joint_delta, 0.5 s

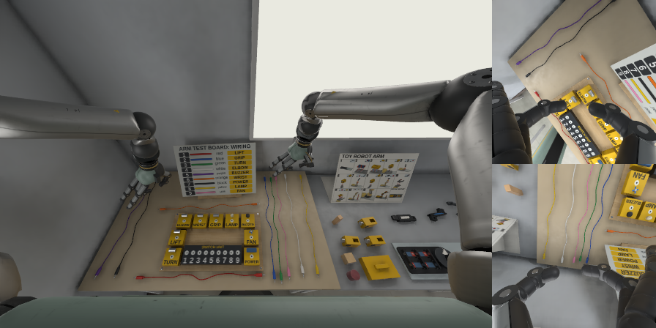R joints 106 28 -126 86 -63 16 43, 598 -213 286, 0 0 -100, -25 97 0, 30, tips 0 -30 129, 23 102 129, 0 18 130, -23 102 129. L joints 113 42 -137 103 -71 5 -76, 495 374 271, -7 25 -96, 75 -62 -22, 30, tips 0 30 129, 23 -102 130, 0 -18 131, -23 -102 130. Torso joints 880. Base. Head 0 49. Camera 135 1 844, 66 0 -75, 0 -100 0

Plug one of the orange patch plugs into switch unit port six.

R498500500499501499500488t500510500i500500500m500498500r500500500 L341465546338500432606489t500490500i500501501m500502500r500501501 T502 B500500500 E501500
